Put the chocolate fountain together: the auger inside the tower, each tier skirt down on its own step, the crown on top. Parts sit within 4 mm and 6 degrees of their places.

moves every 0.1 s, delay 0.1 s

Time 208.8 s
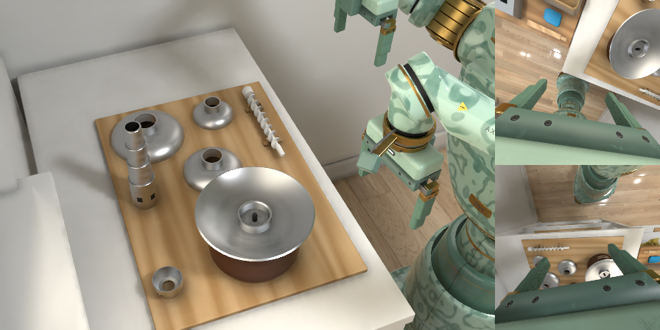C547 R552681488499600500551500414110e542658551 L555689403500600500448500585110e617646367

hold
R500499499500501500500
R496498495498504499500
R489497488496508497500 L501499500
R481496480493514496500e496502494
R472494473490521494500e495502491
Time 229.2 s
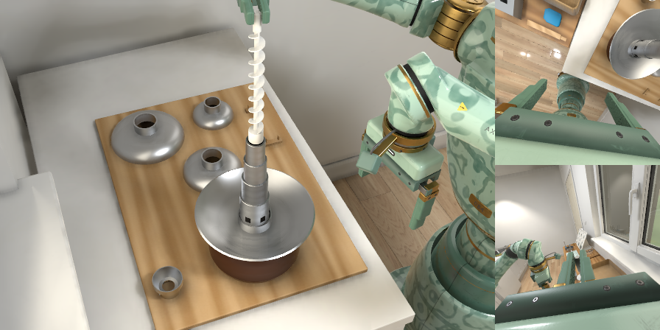C547 R504629433513505401401499487011e532669534 L555689403500600500448500585110e617646367

hold
hold
hold
R501502500
R502506499500500501500
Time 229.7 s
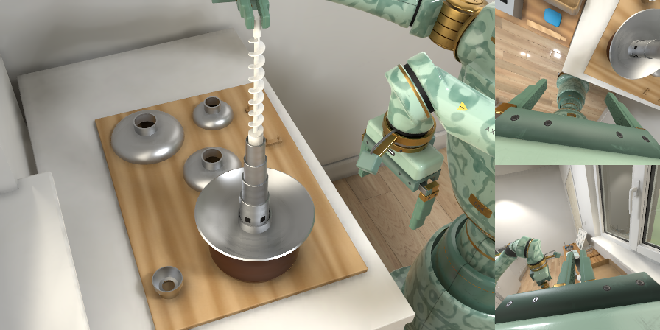C547 R504631433513505401401499487011e532670534 L555689403500600500448500585110e617646367

R502511499
R501515498
R500524495503500500500
R501533492505500500500
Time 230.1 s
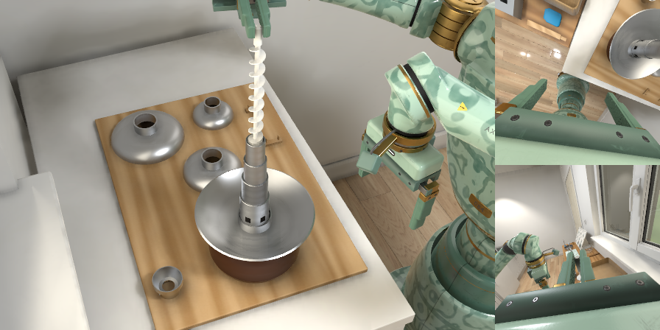C547 R504635432513506401401498487011e532672535 L555689403500600500448500585110e617646367

R501542493504500500500e500513507
R500547497502500500500
R500549500
R500550501
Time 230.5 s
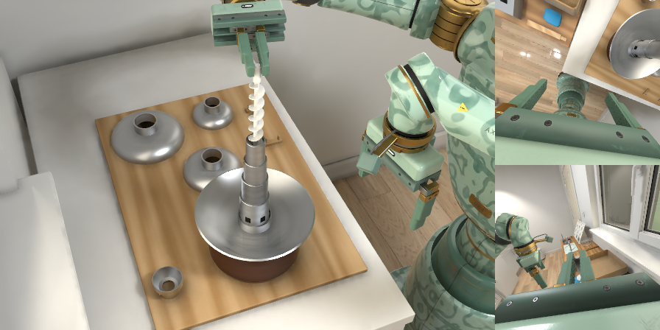C547 R504652430513511401401499487011e532678538 L555690403500600500448500585110e617646367

R500549500
R500545500
R501535500
R501526500
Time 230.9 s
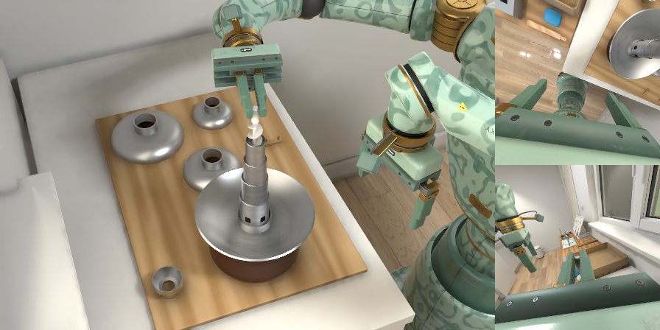C547 R504672430513511401401499487011e533689542 L555689403500600500448500585110e617646367

R501519500
R500516500
R500509500
R500503500
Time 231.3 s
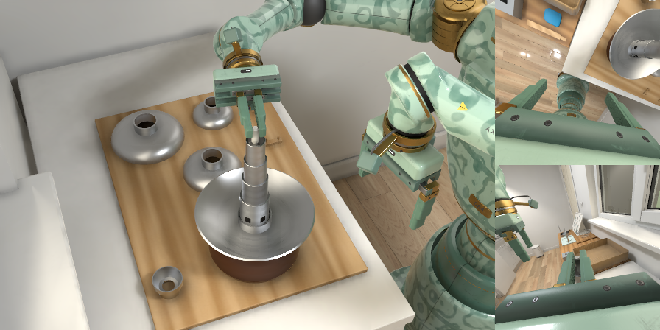C547 R504682430513511401401499486011e534694543 L555689403500600500448500585110e617646367

hold
hold
R501499500500501500525
hold
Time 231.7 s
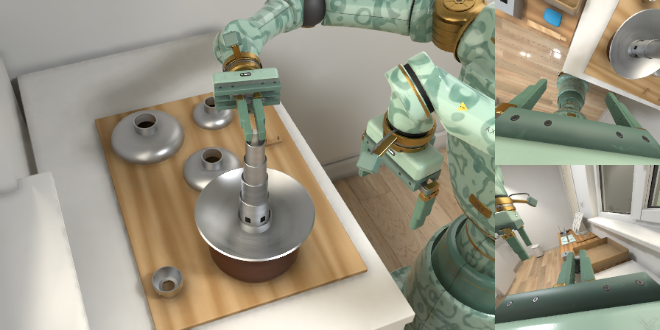C547 R504683430513511401401500487011e534694543 L555689403500600500448500585110e617646367

hold
hold
hold
hold
hold
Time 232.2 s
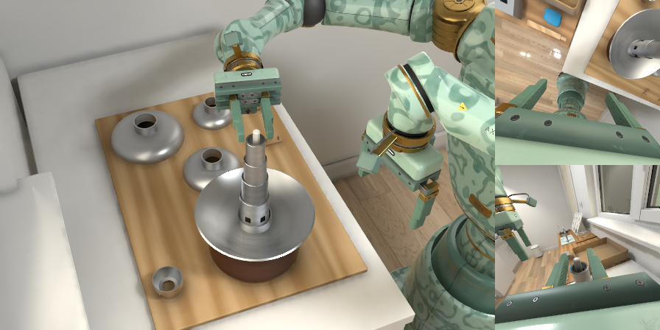C547 R504683430513511401401500487036e534694544 L555689403500600500448500585110e617646367

R497499516
R494499532500500500540
R489502544501501500540
R484507548502503500540e516494531
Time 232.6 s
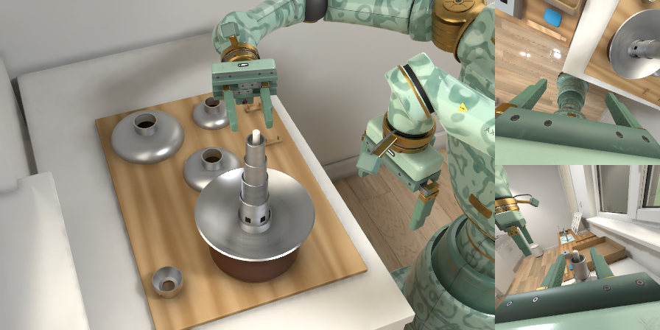C547 R502683438512511401401500488062e536694548 L555689403500600500448500585110e617646367

R479514547504509499515
R475520544507513498500
R472526540509515497500
R470530537509516497500
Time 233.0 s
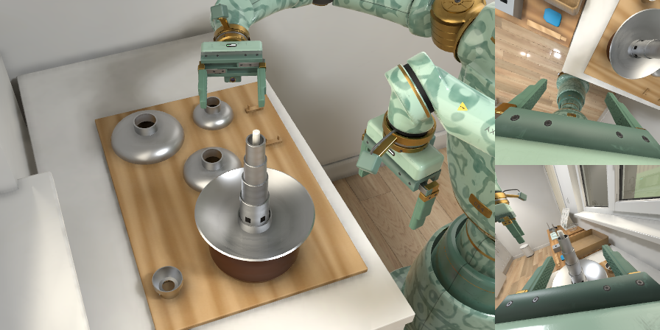C547 R493690458499518402400502502090e543692561 L555689403500600500448500585110e617646367

R468533534509516497500
R467534532509516497500
R467534532509517497500
R467533534509517497500
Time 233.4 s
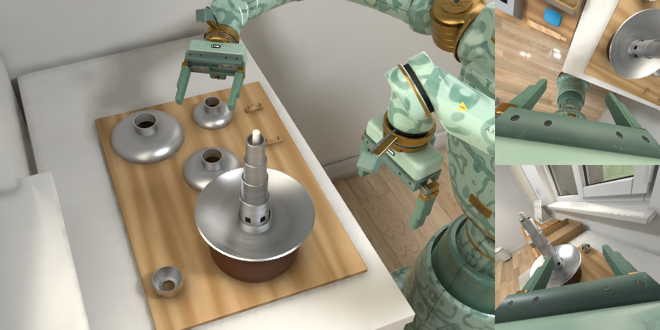C547 R479704472477531408403505525090e548691567 L555689403500600500448500585110e617646367

R468530536509516497500
R468528538509516497500
R468528539509516498500
R468528539509516498500
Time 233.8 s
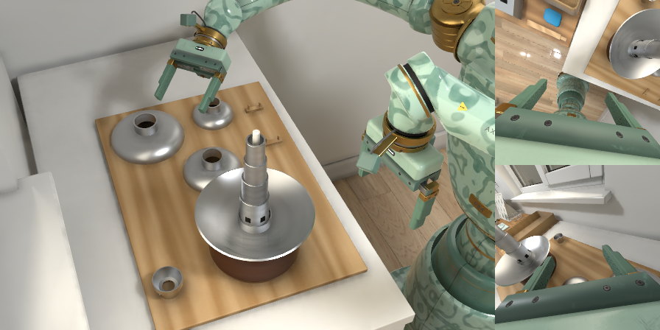C547 R466716487459543420412504548090e550690569 L555689403500600500448500585110e617646367

R468530537508515498500
R468531535507513498500
R469532533504509498500
R471531529
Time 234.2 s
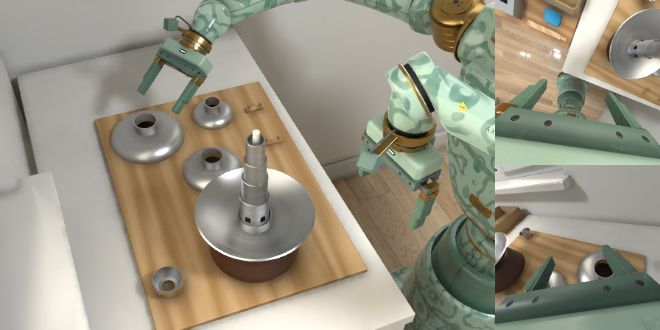C547 R452729503446552434423500564090e548692568 L555689403500600500448500585110e617646367

R477527522
R484520515
R492510507
hold
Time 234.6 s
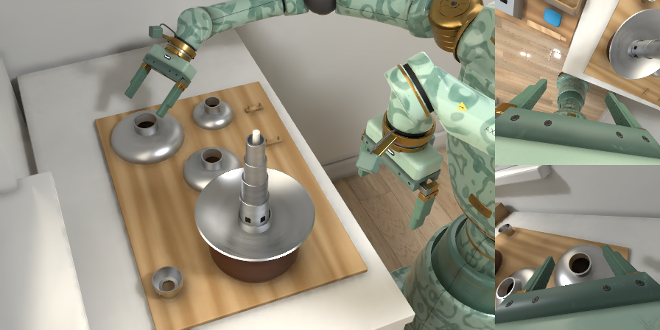C547 R443739512445553436424501565090e544698561 L555690403500600500448500585110e617646367

R500499500
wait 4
R500499500
hold
hold
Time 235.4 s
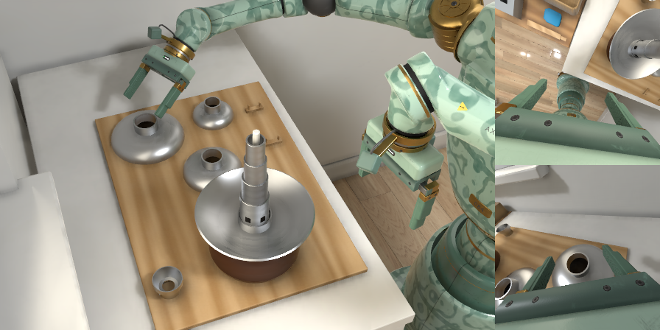C547 R443739512445553436424501565090e543698560 L555689403500600500448500585110e617646367

hold
R501508495
R501518492
R499523491
R498521493
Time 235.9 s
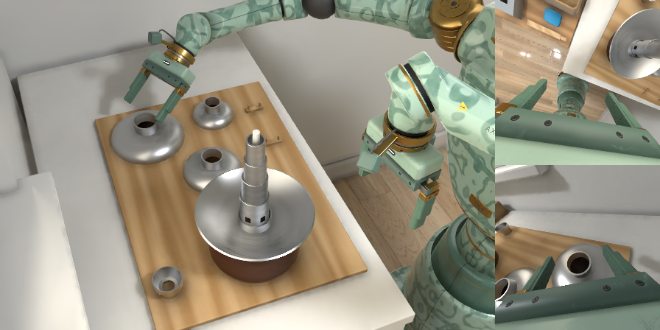C547 R443743510445553436424501565090e543700559 L555689403500600500448500585110e617646367

R498516495
R498511498
R500506499
hold
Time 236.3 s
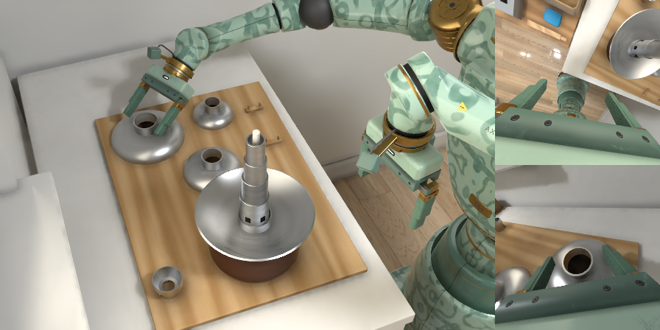C547 R442750507445553436424500565090e541704555 L555689403500600500448500585110e617646367

hold
hold
R500499500500500500460
R500499500500500500460
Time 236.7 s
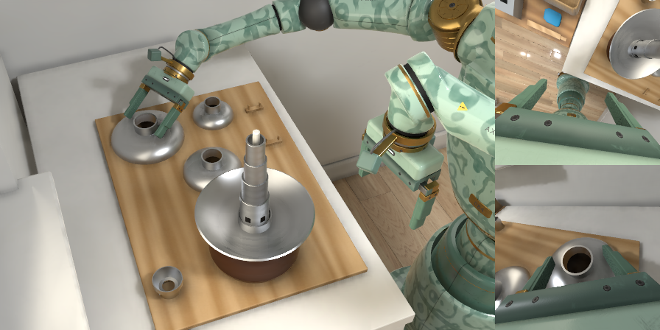C547 R442751507445553436424501565090e541704555 L555689403500600500448500585110e617646367

R500499500500500500466
hold
hold
hold
R505487493e502489508
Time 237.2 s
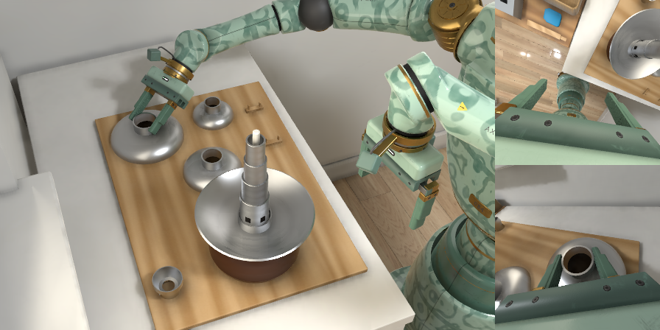C547 R442751508445553436424501565054e541705554 L555689403500600500448500585110e617646367

R509474485
R514464478
R518459473
R519456472500499500500
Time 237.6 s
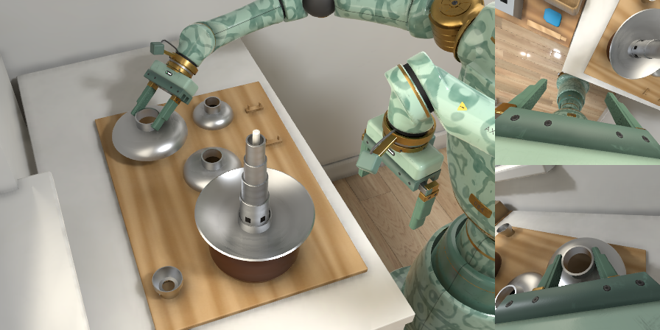C547 R446740501445553436424500566054e543698559 L555689403500600500448500585110e617646367

R520456472500498500500
R520456472500494500500
R520455472500491500500
R520454472500488500500
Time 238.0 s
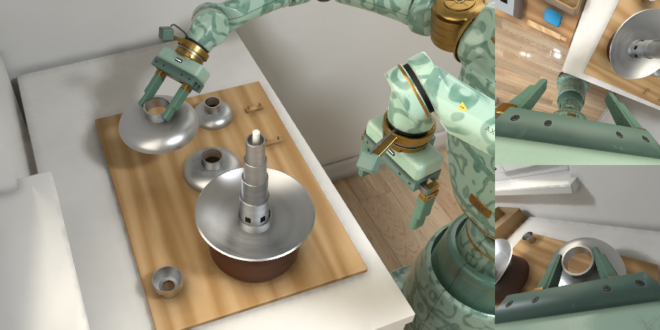C547 R454722489448553433421500561054e544690563 L555689403500600500448500585110e617646367

R521455472500487500500
R522455473500487500500
R522454473499487500500
R522454474499487500500
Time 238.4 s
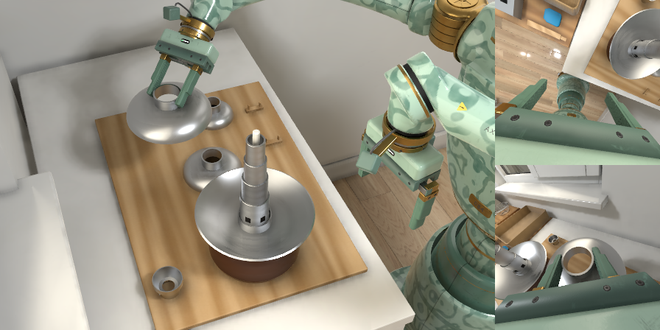C547 R462704477461554425411500547054e542686560 L555690403500600500448500585110e617646367

R522455474500487500500
R523456475500487501500e491483484
R524456474500487500500e491481482
R526457473499487500500e491483481
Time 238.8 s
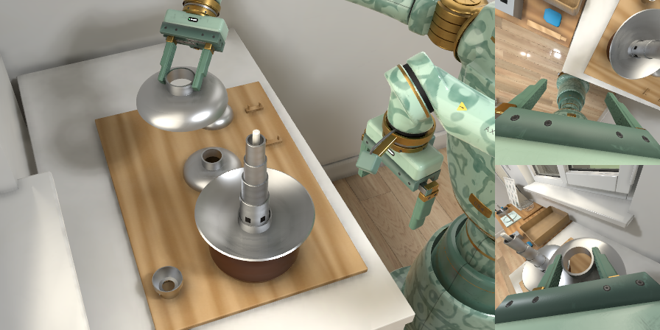C547 R471685466475553419404500529054e539680554 L555689403500600500448500585110e617646367

R527460472499487500500e492483480
R530465469500487500500
R533470467500487500500
R535481464500487500500
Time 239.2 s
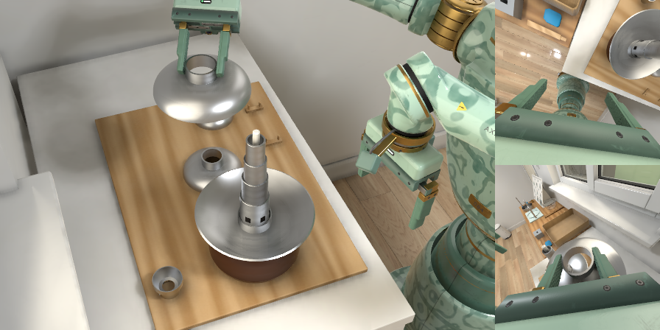C547 R483670454491554416401500511054e535673546 L555689403500600500448500585110e617646367

R536492462499487500500
R536506462499487500500
R534516464500488500500
R527522470500492500500
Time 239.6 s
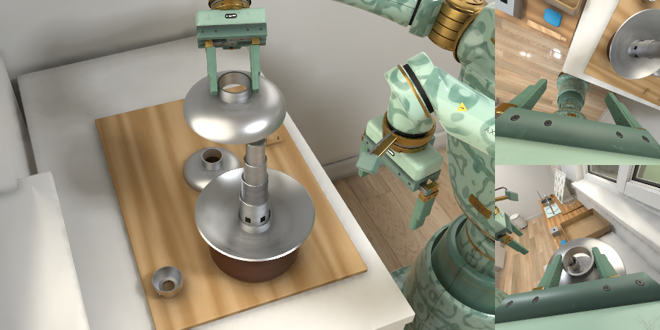C547 R497669438507553416400500492054e532671537 L555690403500600500448500585110e617646367

R520525477
R510524488
R504521497
R501512501
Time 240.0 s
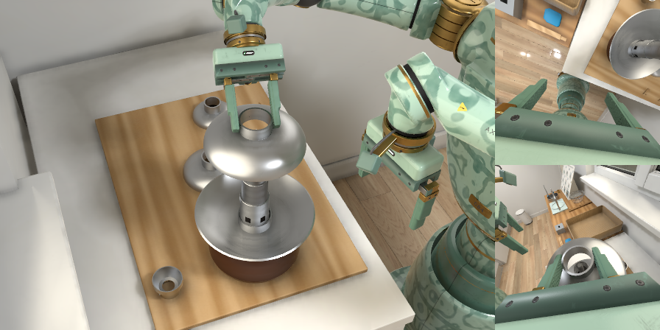C547 R504679430511553416401500487054e531676534 L555689403500600500448500585110e617646367

R501504501
hold
hold
hold
R500503501
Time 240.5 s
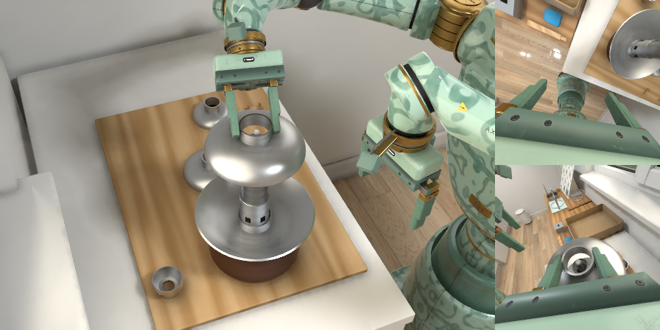C547 R504681430511553416401501487054e531677535 L555689403500600500448500585110e617646367

R501509501
R501519500
R501528500
R500535500
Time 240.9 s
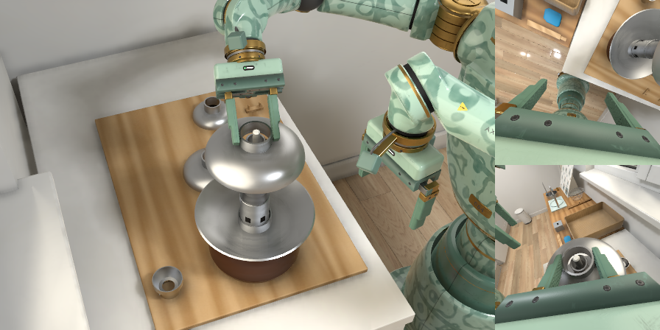C547 R504687430511553416401500487054e531679536 L555689403500600500448500585110e617646367

R500538501
R501531501
R501521501
R501510500
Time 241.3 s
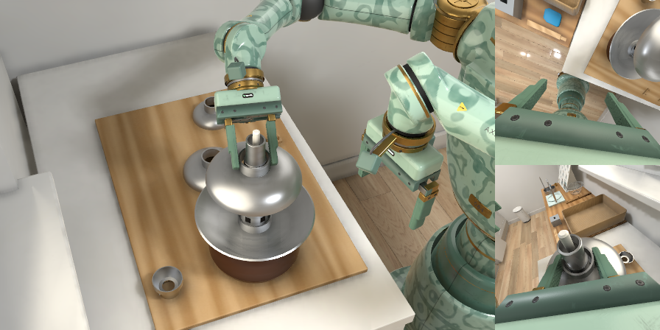C547 R504701430511553416401501487054e531686538 L555690403500600500448500585110e617646367

hold
hold
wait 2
R501502501
R501506500
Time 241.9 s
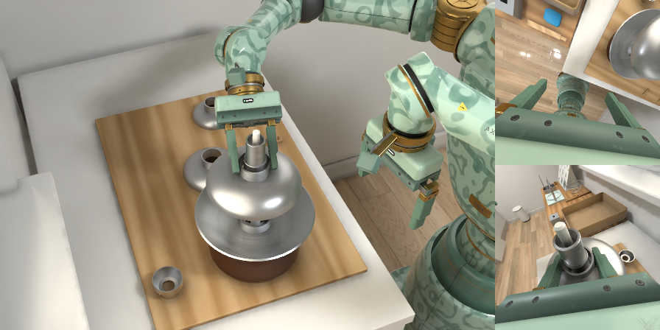C547 R504703430511553416401500487054e532688538 L555689403500600500448500585110e617646367

R501510500
R501513500
R501520501e502505504
R500527501
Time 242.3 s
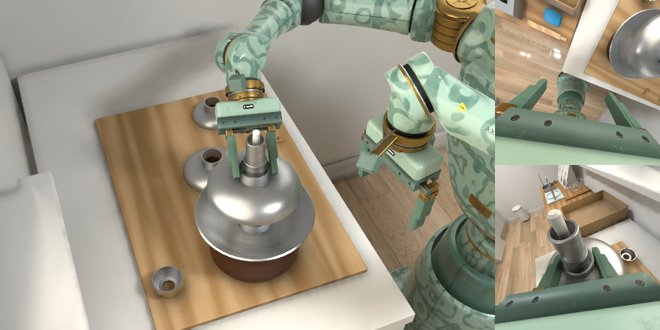C547 R505707430511553416401500487054e532690539 L555690403500600500448500585110e617646367

R500528500
R500522500
R501512500
hold
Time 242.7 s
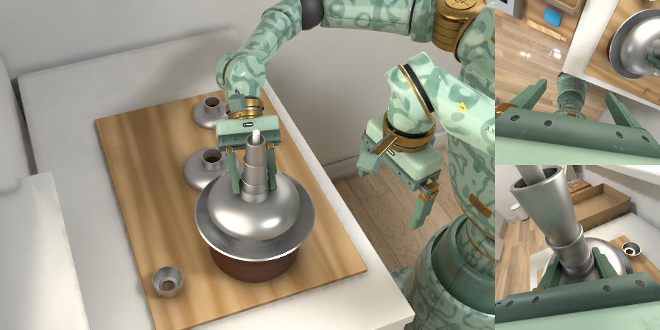C547 R505718430512553416401501487054e532693539 L555690403500600500448500585110e617646367

hold
hold
R500501500500500501526
hold
